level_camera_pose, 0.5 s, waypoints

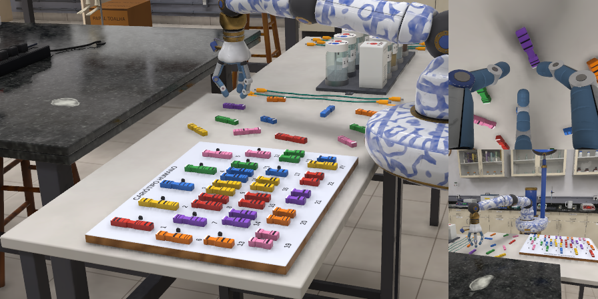R 1 597 2032, -1 100 3, 99 0 16, 41, tips 0 -28 147, 24 14 147, -25 14 147. Base. Camera 1506, -2 35 93, 100 5 0
R500649758499600503599500516041t500500500i500500500m500500500 B500500500

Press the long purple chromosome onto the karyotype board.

R499652762498600503600502508041
